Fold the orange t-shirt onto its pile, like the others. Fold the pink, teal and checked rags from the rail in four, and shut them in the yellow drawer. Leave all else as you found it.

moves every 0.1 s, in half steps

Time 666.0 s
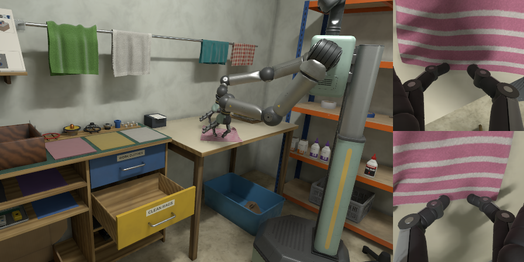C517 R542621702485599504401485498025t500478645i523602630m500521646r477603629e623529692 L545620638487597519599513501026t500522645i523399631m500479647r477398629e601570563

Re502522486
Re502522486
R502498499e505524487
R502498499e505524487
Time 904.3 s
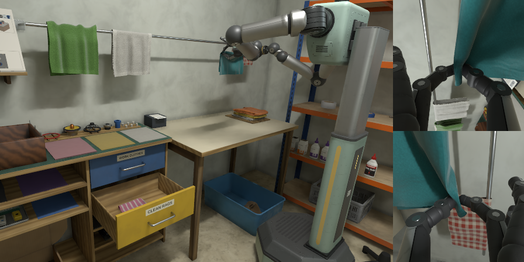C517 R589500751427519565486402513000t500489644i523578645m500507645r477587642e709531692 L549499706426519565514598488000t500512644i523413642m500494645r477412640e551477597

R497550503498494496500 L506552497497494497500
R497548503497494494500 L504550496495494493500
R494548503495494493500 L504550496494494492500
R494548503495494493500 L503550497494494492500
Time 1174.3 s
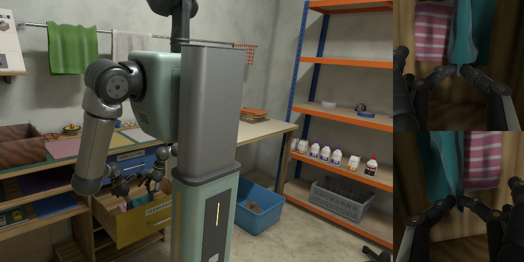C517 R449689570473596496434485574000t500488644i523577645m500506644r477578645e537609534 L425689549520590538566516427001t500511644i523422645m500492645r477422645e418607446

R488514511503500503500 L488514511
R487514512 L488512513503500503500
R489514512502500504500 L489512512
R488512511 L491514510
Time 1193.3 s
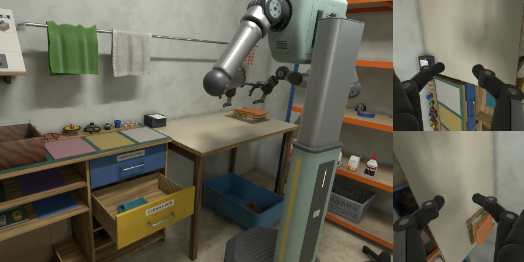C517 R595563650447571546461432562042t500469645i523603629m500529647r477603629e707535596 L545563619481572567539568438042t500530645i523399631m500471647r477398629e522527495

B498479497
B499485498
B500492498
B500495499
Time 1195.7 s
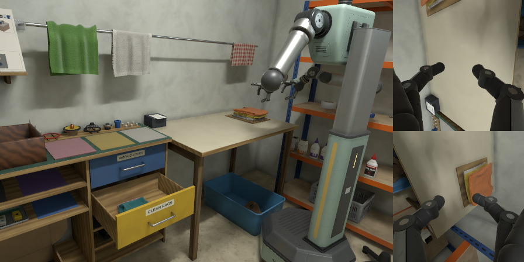C517 R662563708447572546461432562042t500469645i523603629m500529647r477603629e776535655 L612563677481572567539568438042t500530645i523399631m500471647r477398629e591526554

hold
hold
hold
hold
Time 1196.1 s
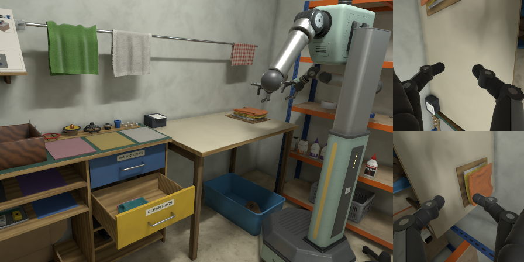C517 R662563708447572546461432562042t500469645i523603629m500529647r477603629e776535655 L612563677481572567539568438042t500530645i523399631m500471647r477398629e591527554

hold
hold
R507492512502500501500 L508492510502500501500
R512486529503500502500 L516486527503500502500
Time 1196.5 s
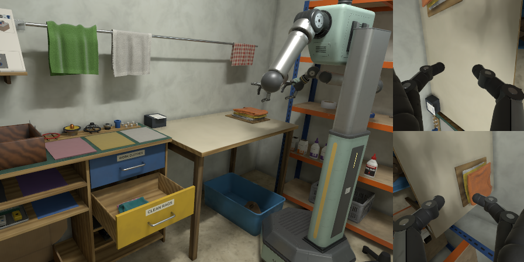C517 R662563709447571546461431561042t500469645i523603629m500529647r477603629e777535656 L612563678481571567539568438042t500530645i523399631m500471647r477398629e591528556

R519482545506500502500 L524480541505498503500
R522478552506500502500 L525476547507498504500
R522476554507500504500 L525474549507498504500
R519476552507500504500 L522474547506498506500
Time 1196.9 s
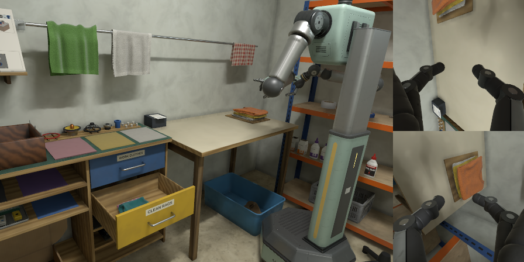C517 R666558722446568550463427558042t500469645i523603629m500529647r477603629e781532660 L618557689478567571538572442042t500530645i523399631m500471647r477398629e597535569

R517474551507500504500 L520474546506498506500e524526589
R516472553508500503500 L519472548507498504500e523518583
R513474551508500503500 L518472547505498503500e530516576
R511472550508500503500 L516472546505498503500e546518562
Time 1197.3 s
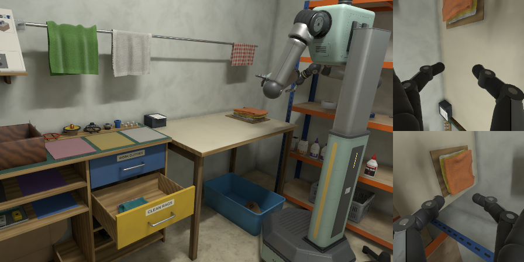C517 R669552734444563553464424554042t500469645i523603629m500529647r477603629e783529668 L622551700476564573536576446042t500530645i523399631m500471647r477398629e603540587

R511472550505498503500 L514472545507498504500e559518549
R511472550505498503500 L514472542507498504500e563516543
R509472546508500503500 L512472541507498504500e563514538
R507472545508500503500 L511470542507498504500e563510535
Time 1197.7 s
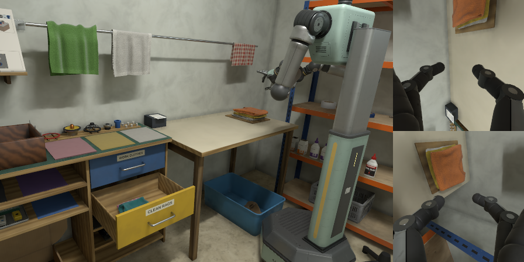C517 R671547745442560556466420550042t500469645i523603629m500529647r477603629e784526675 L625546710473559576534580450042t500530645i523399631m500471647r477398629e616544597

R504470545508500503500 L509470541507498504500e562506533
R503468547507500504500 L507470540507498504500e557502529
R503470544507500504500 L506472539508498503500e550500529
R501470543508500503500 L504470538508498503500e533498533
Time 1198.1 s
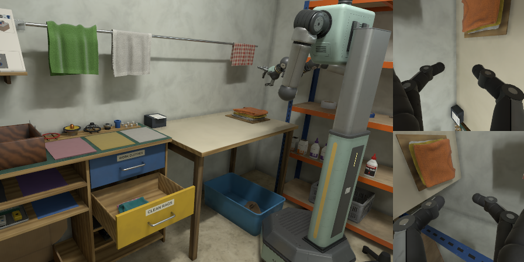C517 R672540756441555559468417546042t500469645i523603629m500529647r477603629e783524681 L626539720470555578533583454042t500530645i523399631m500471647r477398629e628544603

R499470542508500503500 L501468539507498504500
R499470542508500503500 L501468539507498504500
R498470541507500504500 L500470538507498504500
R498468541507500504500 L501468536507500504500
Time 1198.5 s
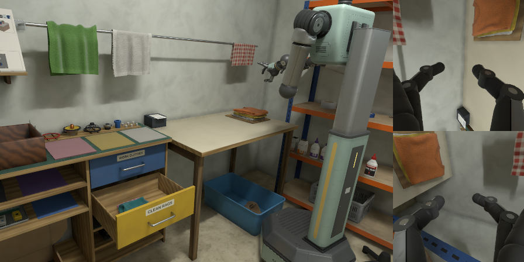C517 R672535765440551561470414542042t500469645i523603629m500529647r477603629e782523686 L627534728468551580531585458042t500530645i523399631m500471647r477398629e631542612

R498468541508500503500 L498468537508500503500
R497468538506500502500 L496468536508498503500
R495468537506500502500 L496468536507498504500
R492468538508500503500 L497468534507498504500e484484537
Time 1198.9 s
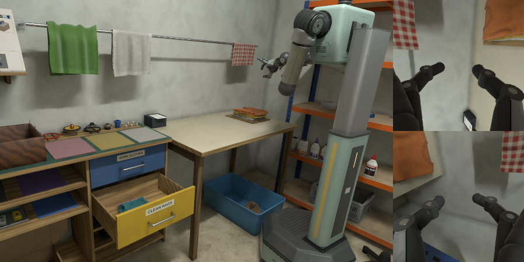C517 R671528775439547564471412537042t500469645i523603629m500529647r477603629e779521692 L626526737465546582529588463042t500530645i523399631m500471647r477398629e632540619

R492468538507500504500 L495466535507498504500e479482536
R491468537507500504500 L490468534507498504500e490484531
R491468537508500503500 L491468532508500503500e496486528
R491466537508500503500 L493466533508500503500e482484531
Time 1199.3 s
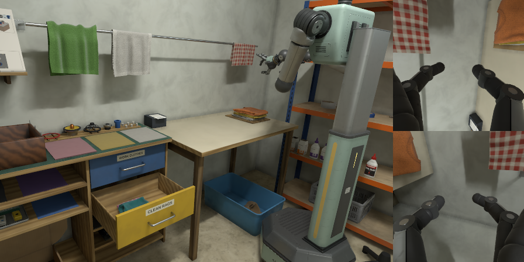C517 R669521784438542566473409532042t500469645i523603629m500529647r477603629e775520697 L625519746463540584527591468042t500530645i523399631m500471647r477398629e629536627

R490466534507500504500 L491466532507500504500e470478536
R488468533507500504500 L488468533507498504500e477478533
R487466535506500502500 L487466532
R486464534504502500500 L488466530504500500500
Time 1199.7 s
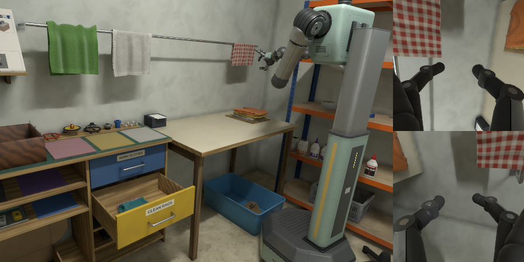C517 R667514793437537568475407528042t500469645i523603629m500529647r477603629e771519702 L622512754461536585525593472042t500530645i523399631m500471647r477398629e625532634

R485464531 L486466529
R484464533501502498500 L483464530501502498500
R482464531499504497500 L481464530
R479464529499504497500 L479464529499502497500
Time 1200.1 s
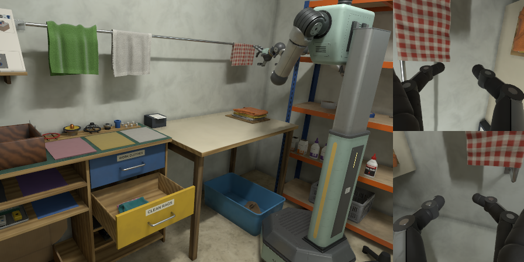C517 R663507801439538569475408529042t500469645i523603629m500529647r477603629e764516709 L619505761463536585526592472042t500530645i523399631m500471647r477398629e625528640

R477462528499504497500 L476462527499502497500
R500500496500500500500 L502502494500500500500
hold
hold
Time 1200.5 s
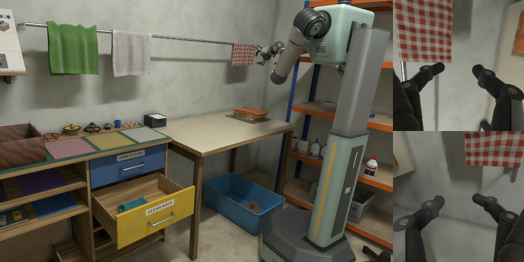C517 R663507801439538569475408529042t500469645i523603629m500529647r477603629e762515711 L619505762463537585526592472042t500530645i523399631m500471647r477398629e625527641

hold
hold
hold
L500498496 E489499
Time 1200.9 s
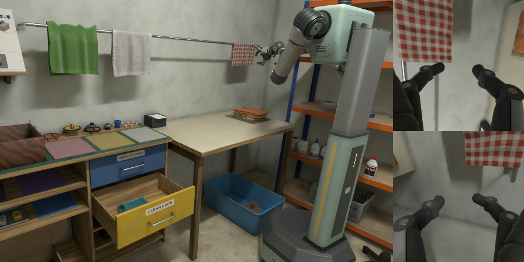C517 R662507801439538569475408529042t500469645i523603629m500529647r477603629e762515711 L618505762463537585526592472042t500530645i523399631m500471647r477398629e625527641

E465496
R500496496 E432492
E400488
E373485
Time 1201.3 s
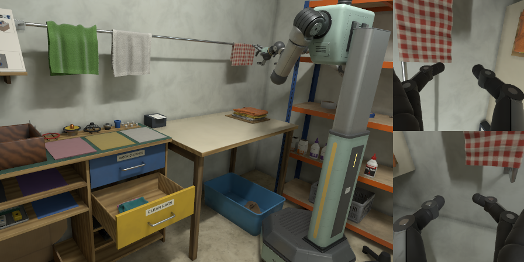C517 R663507801439538569475408529042t500469645i523603629m500529647r477603629e762515711 L619505762463537585526592472042t500530645i523399631m500471647r477398629e625527641

E355483
E349482
E354482
E370484
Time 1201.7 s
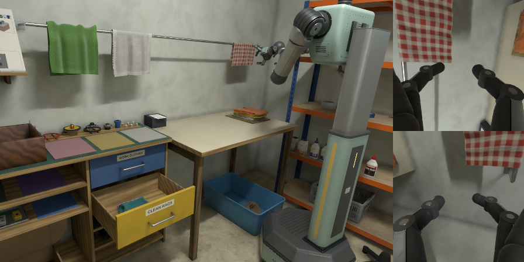C517 R663507801439538569475408529042t500469645i523603629m500529647r477603629e762515711 L619505762463537585526592472042t500530645i523399631m500471647r477398629e625527641

E396487
E430492
hold
hold
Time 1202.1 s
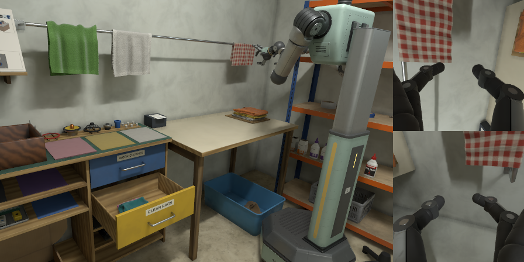C517 R663507801439538569475408529042t500469645i523603629m500529647r477603629e762515711 L619505762463537585526592472042t500530645i523399631m500471647r477398629e625527641

hold
hold
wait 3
R495494497502502499500
R489492496502506499500
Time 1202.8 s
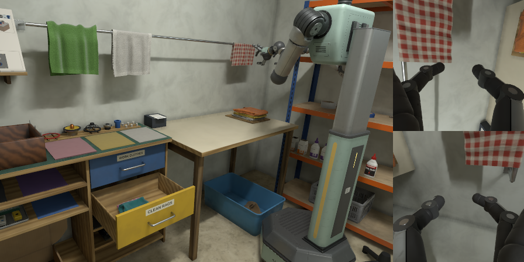C517 R662506801440538570475408529042t500469645i523603629m500529647r477603629e762515711 L619505762463537585526592472042t500530645i523399631m500471647r477398629e625527641

R483490495502508496500
R479486496502508496500
R481486495502508496500
R482490494502508496500
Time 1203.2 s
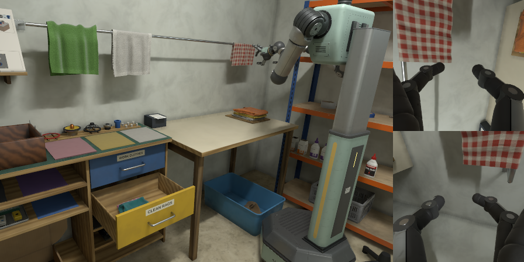C517 R659505801445539574474408529042t500469645i523603629m500529647r477603629e757516713 L618505762463537585526592472042t500530645i523399631m500471647r477398629e625527641

R488488494503508497500
R491492495
R495494497
R497496497
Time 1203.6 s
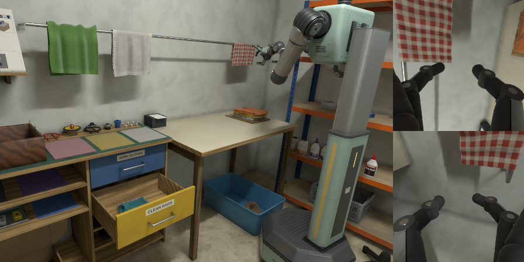C517 R657504801448539576474408529042t500469645i523603629m500529647r477603629e755516713 L619505762463537585526592472042t500530645i523399631m500471647r477398629e625527641

hold
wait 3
R499496493
R498496491
hold
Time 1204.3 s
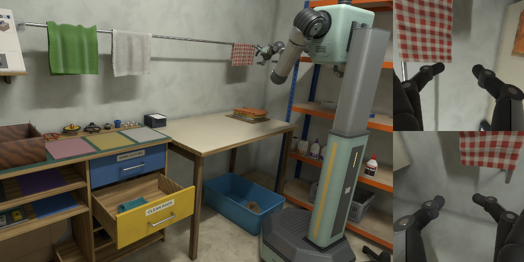C517 R657503801448539576474408529042t500469645i523603629m500529647r477603629e755516713 L619505762463537585526592472042t500530645i523399631m500471647r477398629e625527641

hold
hold
Re487508497
Re471524487
R500498497e458534477
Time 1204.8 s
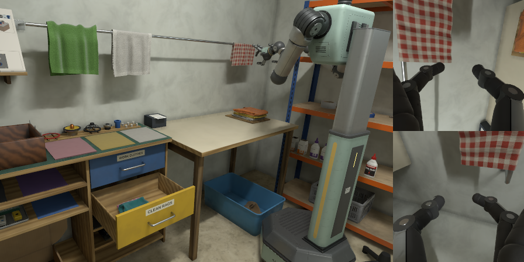C517 R656503800448539576474408529042t500469645i523603629m500529647r477603629e752518712 L619505762463537585526592472042t500530645i523399631m500471647r477398629e625527641

R500498497500502500500e452536472
Re449534472
R499498496e450532474
R500500497e469518484
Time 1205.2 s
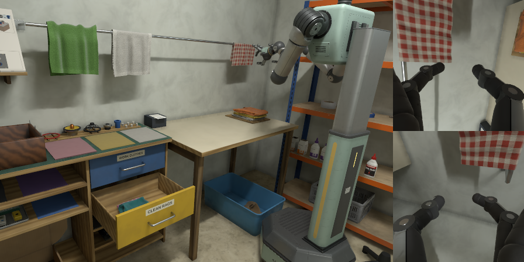C517 R656503801448539576474408529042t500469645i523603629m500529647r477603629e742526706 L618505762463537585526592472042t500530645i523399631m500471647r477398629e625527641

hold
hold
hold
hold
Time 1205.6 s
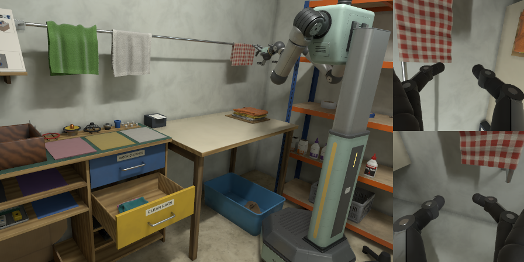C517 R657503801448539576474408529042t500469645i523603629m500529647r477603629e740527705 L619505762463537585526592472042t500530645i523399631m500471647r477398629e625527641

E501500
E512501
R499496496 E535504
E567508
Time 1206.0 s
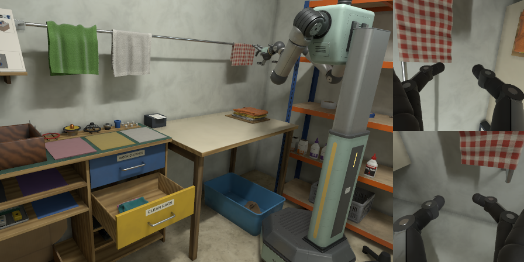C517 R656503801448539576474408529042t500469645i523603629m500529647r477603629e740527705 L619505762463537585526592472042t500530645i523399631m500471647r477398629e625527641

E600512
E627515
E644517
E651518
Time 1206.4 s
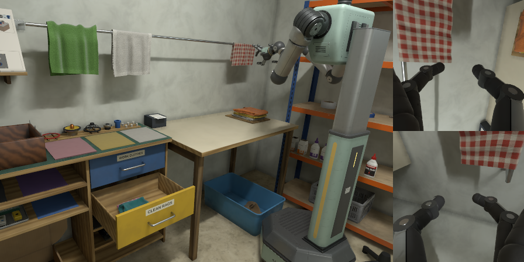C517 R656503801448539576474408529042t500469645i523603629m500529647r477603629e740527705 L619505762463537585526592472042t500530645i523399631m500471647r477398629e625527641

E645518
E630516
E604512
E569508
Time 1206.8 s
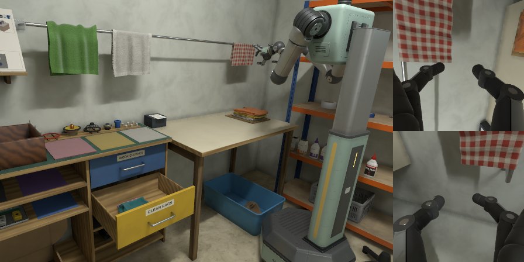C517 R656503801448539576474408529042t500469645i523603629m500529647r477603629e740527705 L619505762463537585526592472042t500530645i523399631m500471647r477398629e625527641

hold
hold
hold
hold
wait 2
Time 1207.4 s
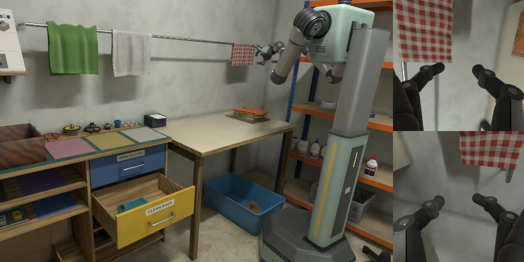C517 R656503801448539576474408529042t500469645i523603629m500529647r477603629e740527705 L619505762463537585526592472042t500530645i523399631m500471647r477398629e625527641

hold
R494492501 L493492500
R490486505 L485484505
R486480510499500497500 L479478510
R483478513 L476476511499502497500
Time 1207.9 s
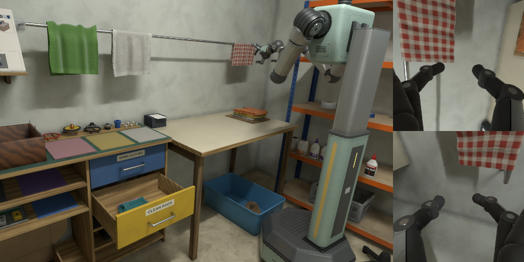C517 R655501802449539576474408529042t500469645i523603629m500529647r477603629e738525707 L616502763463537585526592471042t500530645i523399631m500471647r477398629e625526643

R481474514498500499500 L475474513
R483474515498500499500 L475472513499502497500
R483474515 L475472513
R483476513498500499500 L475472513
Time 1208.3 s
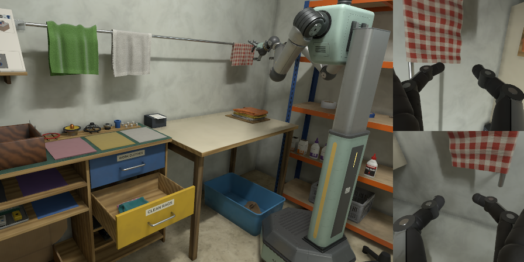C517 R651496807449540576473409530042t500469645i523603629m500529647r477603629e732521712 L611497767465538585527592470042t500530645i523399631m500471647r477398629e625523646

R483474513 L475474513498502499500e489482517
R483474515499500497500 L476474511499502497500e480480516
R481474514 L474472512e488482516
R481474514498500499500 L475472513499502497500
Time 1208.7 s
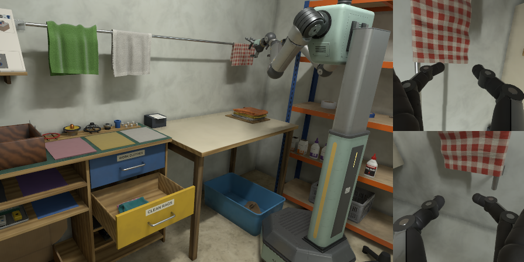C517 R647491811450542576471409531042t500469645i523603629m500529647r477603629e727516716 L605492771466539585528591469042t500530645i523399631m500471647r477398629e621519649

R483476513 L477474514
R484474514 L475472513e494478517
R484476514499500497500 L476472511500500500500e485478516
R481474514 L474474512499502497500e491478518
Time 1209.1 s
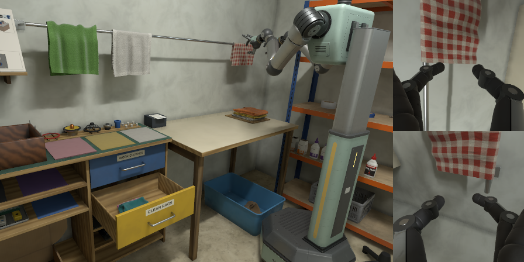C517 R644487815450543575471410532042t500469645i523603629m500529647r477603629e722511719 L600486775467540585528590468042t500530645i523399631m500471647r477398629e620515652

R480474513 L474474512e502476520
R481474514498502499500 L475472513499502497500e503474521
R484474514 L478474512e494474520
R483474513 L475474513e488474519
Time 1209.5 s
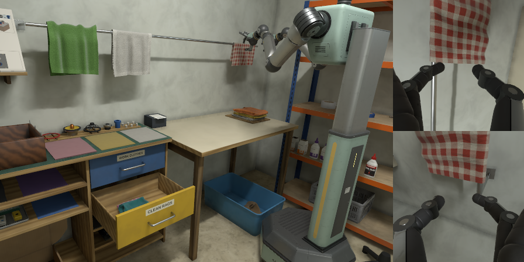C517 R640482819451544575470411534042t500469645i523603629m500529647r477603629e718505723 L595481778469542585530590467042t500530645i523399631m500471647r477398629e619510656

R483476513499500497500 L474472512498502499500e494472517
R483474513 L474472512
R483474513 L475474513
R483474513498500499500 L478474512499500497500
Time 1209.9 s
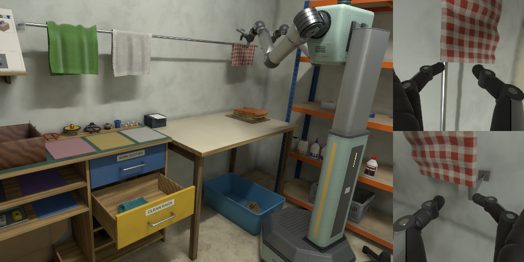C517 R636477823452545575469411534042t500469645i523603629m500529647r477603629e714498726 L590476782470543585530589466042t500530645i523399631m500471647r477398629e618504660

R484476511 L479474510
R485478509 L480478509501502498500e491472513
R488484507 L482482505e485476512
R491486504500500500500 L485484502e487480509
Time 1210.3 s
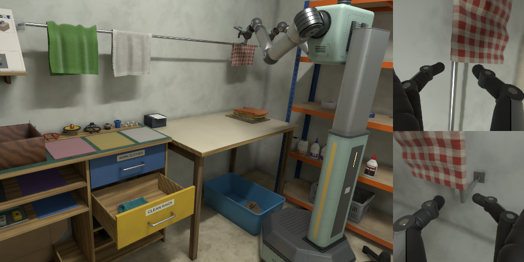C517 R633473826452546575469412535042t500469645i523603629m500529647r477603629e711492728 L586472785471544585531589465042t500530645i523399631m500471647r477398629e616499662

R494490498 L491490499500500500500
hold
R500498496
hold
L500498496
